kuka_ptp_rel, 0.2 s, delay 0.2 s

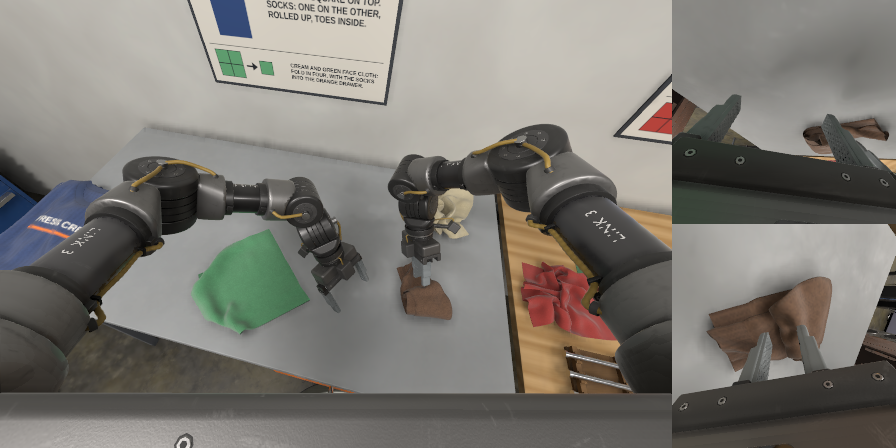R joints 78 9 -128 63 -75 27 37, 446 -225 870, -51 -16 -85, -81 -24 53, 32. L joints 70 7 -106 82 -52 8 31, 401 -35 878, -33 -38 -86, 74 -67 1, 100. Torso joints 875. Base. Head 0 54. Camera 124 1 1561, 58 0 -81, 0 -100 0

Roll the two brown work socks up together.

R: PTP_REL {A1 2.51, A2 5.60, A3 2.07, A4 11.95, A5 4.09, A6 -7.61, A7 7.71}
R: GRIP(43.0)
L: PTP_REL {A1 0.00, A2 -0.09, A3 0.01, A4 0.00, A5 -0.03, A6 -0.07, A7 0.09}
